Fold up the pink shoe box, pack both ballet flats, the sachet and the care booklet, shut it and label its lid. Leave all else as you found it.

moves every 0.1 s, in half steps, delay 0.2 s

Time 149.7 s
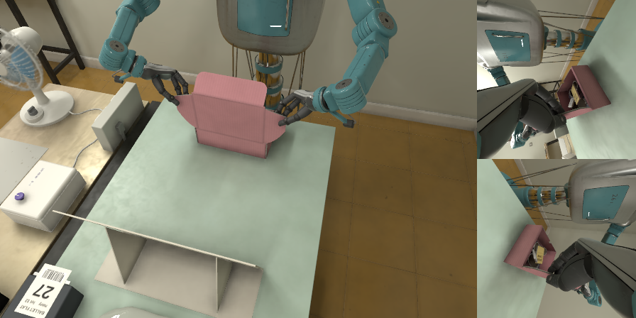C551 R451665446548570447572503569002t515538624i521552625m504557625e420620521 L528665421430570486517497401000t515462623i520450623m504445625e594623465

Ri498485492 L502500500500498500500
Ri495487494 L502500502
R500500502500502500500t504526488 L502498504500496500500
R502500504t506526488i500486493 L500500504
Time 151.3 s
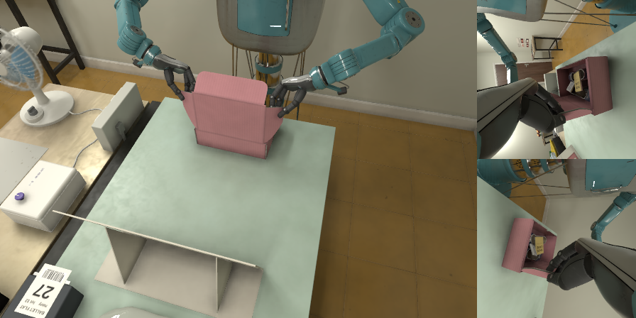C551 R456665452519569430596503529000t515539624i525549624m505555625e406623544 L527665431453569445574497433000t514462623i519451623m504446625e623629480

R528502508498548498500t507527487 L479498521502452504500
R526502506498544496500 L477498516502456504500
R528500504500542496500 L477498512500456502500
R530500500500546498500e524554502 L475500510500452502500
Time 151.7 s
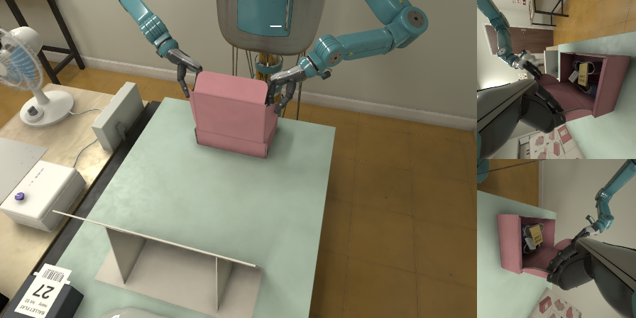C551 R460665454497569427600502498000t515539624i525549624m505555625e402620548 L524665435470569434591499458000t514462623i519450623m504447625e625630482

R530500496498550498500i494486493e540580499 L479498507500454502500
R526500494498554498500 L486498503500466502500
R525502492498554498500 L490500503498474500500
R522504494494552500500 L490504505496474502500
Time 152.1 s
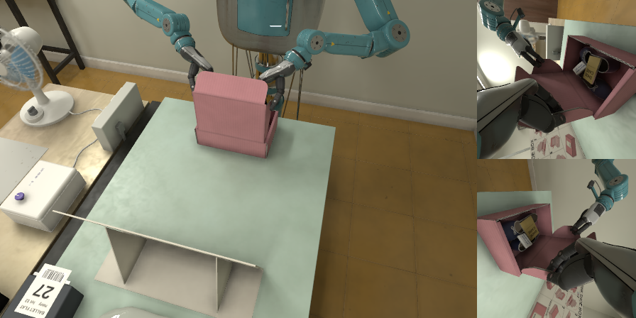C551 R465665454475569431594500466000t516539624i524550624m505554625e406628549 L520665437490569428599501488000t515462623i519450623m504447625e617642485

R520510499488546501500 L489510511490474505500
R517518511480534505500 L495518522481478509500
R514526523471520508500 L502524530471484510500
R512532531463510512500 L508532535463492512500
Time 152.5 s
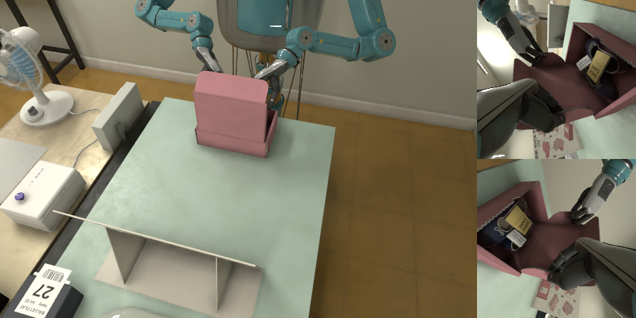C551 R470667455453563438577495436000t515540624i522550624m505555625e421646547 L518666439502563422600505506000t514462623i519450623m504447625e610652492

R508538533459506515500 L510538535459496513500
R508542533459504515500t509526488i497486493 L512542533459498513500
R506544530461502515500e533534570 L512544529461500511500
R504542524467500514500 L508540523465500510500
